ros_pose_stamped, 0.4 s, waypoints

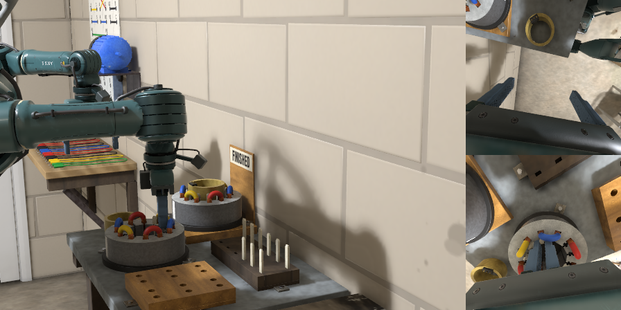R 427 -50 929, 1 0 -100, -25 -97 0, 9. L 348 269 1047, 2 1 -100, -100 0 -2, 110. Base. Camera -1 -1438 1367, 39 90 -20, 92 -40 -2
right_pose: {position: {x: 0.4275, y: -0.0497, z: 0.9291}, orientation: {x: -0.992, y: 0.128, z: -0.003, w: 0.002}}
right_gripper: {position: 0.0090}
left_pose: {position: {x: 0.3481, y: 0.2686, z: 1.0470}, orientation: {x: -0.707, y: 0.707, z: -0.003, w: 0.009}}
left_gripper: {position: 0.1100}
base: {forward: 0.0000, left: 0.0000, turn_left: 0.000}

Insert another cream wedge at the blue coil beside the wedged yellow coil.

right_pose: {position: {x: 0.4276, y: -0.0499, z: 0.9274}, orientation: {x: -0.992, y: 0.128, z: -0.003, w: 0.002}}
right_gripper: {position: 0.0240}
left_pose: {position: {x: 0.3484, y: 0.2688, z: 1.0467}, orientation: {x: -0.707, y: 0.707, z: -0.003, w: 0.009}}
base: {forward: 0.0000, left: 0.0001, turn_left: 0.000}
